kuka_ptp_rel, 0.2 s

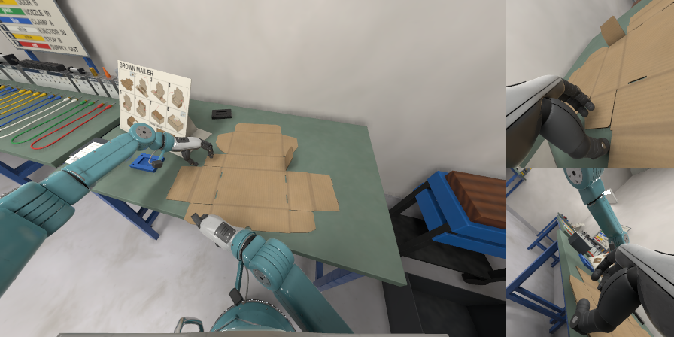R joints 3 2 -47 120 6 -43 -15, 355 128 832, 37 43 -82, 44 69 57, 22, tips 17 21 107, 17 73 107, 6 44 75. L joints 67 37 -60 62 106 -49 -58, 638 200 823, 13 -22 -97, -49 83 -26, 50, tips 15 -15 124, 21 -80 125, 4 -80 126. Torso joints 250. Base. Head 0 49. Camera 170 0 1302, 66 0 -75, 0 -100 0

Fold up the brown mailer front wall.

L: PTP_REL {A1 -1.44, A2 2.97, A3 -0.13, A4 5.42, A5 -0.90, A6 1.34, A7 2.68}
L: GRIP(53.2)
